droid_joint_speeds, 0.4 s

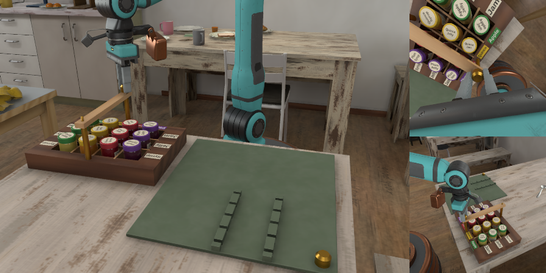R joints 18 -4 109 0 75 -167, 578 -173 158, 0 0 -100, -53 -85 0, 25. Camera 1388 471 467, -82 -40 -42, -44 90 -1

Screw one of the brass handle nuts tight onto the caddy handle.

[0.00, 0.00, 0.00, 0.00, 0.00, 1.96, 0.83]
